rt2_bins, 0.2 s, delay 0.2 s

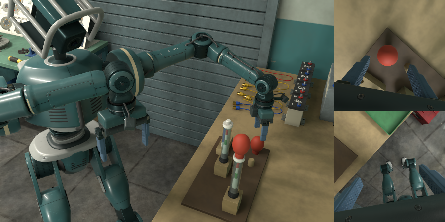R 415 31 340, 0 0 -100, 0 -100 0, 110. L 359 629 124, 2 4 -100, 87 -50 0, 74. Base. Camera 1049 -241 900, -71 45 -55, 53 85 0

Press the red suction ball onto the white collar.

0 128 128 128 128 128 128 0 127 130 110 128 128 128 83 128 128 128
